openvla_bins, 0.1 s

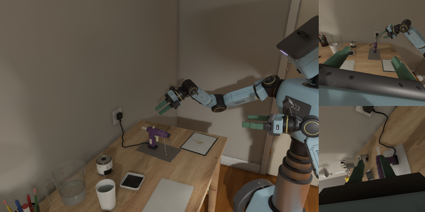R -1 25 1246, -79 61 4, 39 45 81, 42. L 351 59 898, -86 -5 51, 51 -18 84, 110. Camera 722, -3 -92 -40

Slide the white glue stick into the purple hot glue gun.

132 126 125 128 128 128 97 128 128 128 128 128 128 255
